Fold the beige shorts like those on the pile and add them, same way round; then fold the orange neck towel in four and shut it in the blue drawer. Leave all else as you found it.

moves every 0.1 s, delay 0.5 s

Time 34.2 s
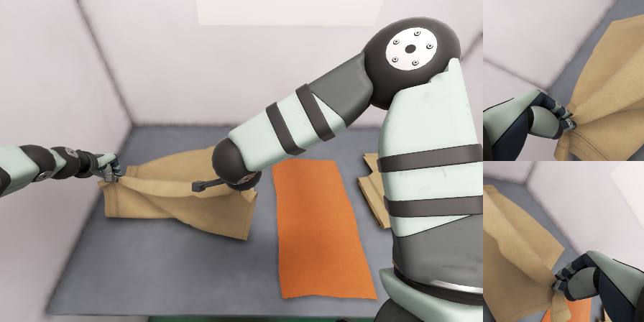C549 R497623341500600500501500600000t512532604i518542606m504543605r490539603e544531311 L407640357500600500499500400000t514469605i518457606m504459604r489462602e404551273 E483549

R500494521 L500499507
R501498522 L500499506502500500500
R501501523 L500500506
R501503524 L499500506
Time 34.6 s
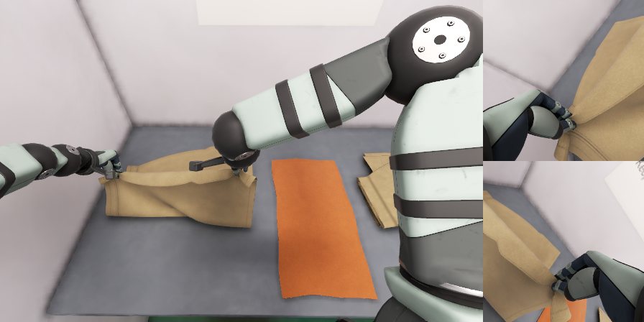C549 R497615347500600500501500600000t512532604i518542606m504543605r490539603e548528309 L407640361501600503499503400000t514469605i518457606m504459604r489462602e404553275 E483549

R501503525 L500500506
R501504525 L501500506
R501504525 L501502506
R501505524500500500500 L501503506
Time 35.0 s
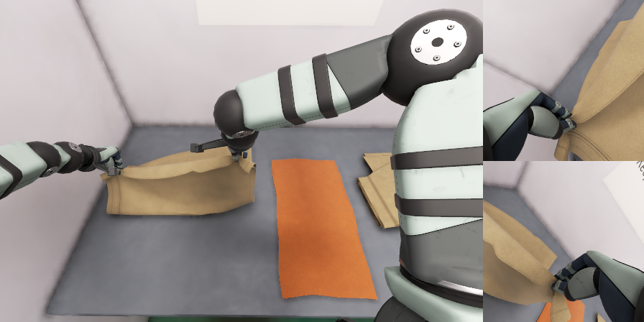C549 R496613356500600500501500600000t512532604i518542606m504543605r490539603e549529310 L407640364500600505499505400000t514469605i518457606m504459604r489462602e405554276 E483549

R501506523 L500503506
R501508521 L500503506
R501510521e494518510 L501505505
R501512521 L501505505
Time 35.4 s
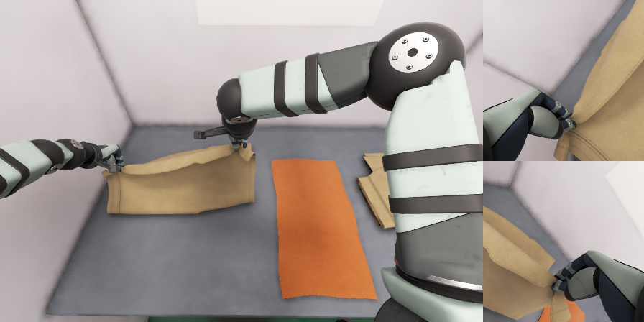C549 R496615367500600500501500600000t512532604i518542606m504543605r490539603e547532312 L407641367500600505499505400000t514469605i518457606m504459604r489462602e407556278 E483549

R501514520 L501505505
R501515519 L501505506
R501514517 L500505504
R501512513 L500504503
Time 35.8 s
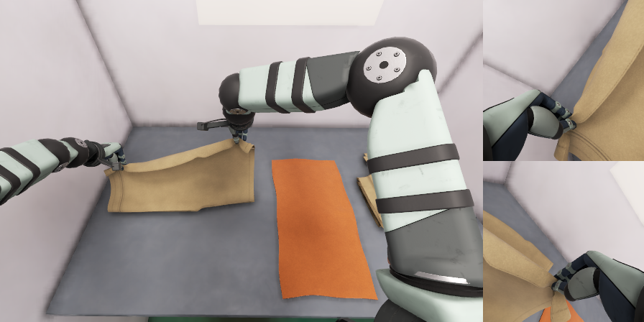C549 R496618377500600500501500600000t512532604i518542606m504543605r490539603e545537315 L406643370500600505499505400000t514469605i518457606m504459604r489462602e409560280 E483549

R501509509 L501503501
R501506506 L501501500
hold
R501500499 L500499499
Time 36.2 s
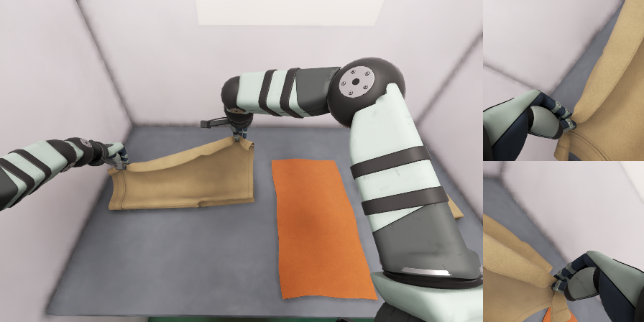C549 R496624386500600500501500600000t512532604i518542606m504543605r490539603e542544318 L406646373500600505498505400000t514469605i518457606m504459604r489462602e411564282 E483549

hold
hold
L501499498
hold
